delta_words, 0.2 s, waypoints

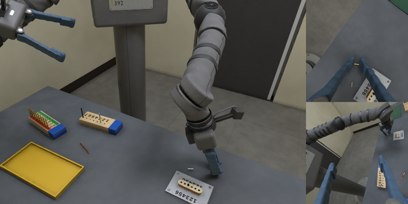R -250 234 654, 89 43 18, -1 40 -92, 124. L 182 523 436, 36 93 -5, -6 -3 -100, 13. Camera 548, 1 57 82, 100 -1 0

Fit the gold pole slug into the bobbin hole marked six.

R right 0 L left 25 up 24 near 15 tipnear 3 cw 12 tipright 6 close 3
